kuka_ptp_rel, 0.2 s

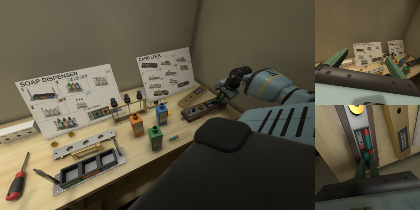R joints -20 72 44 82 -105 69 -95, 344 -739 74, 26 -14 -96, 93 -24 29, 13. L joints 43 51 18 133 -96 56 -9, 474 284 421, 76 -65 -7, -65 -75 -14, 110. Torso joints 425. Base. Head -43 42. Camera 166 -56 560, 55 -50 -67, -68 -74 0

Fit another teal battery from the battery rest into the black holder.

R: PTP_REL {A1 -0.86, A2 0.21, A3 -0.89, A4 1.66, A5 -3.37, A6 -1.15, A7 2.93}
R: GRIP(10.9)
L: PTP_REL {A1 0.03, A2 0.00, A3 -0.05, A4 -0.04, A5 -0.01, A6 -0.01, A7 -0.01}
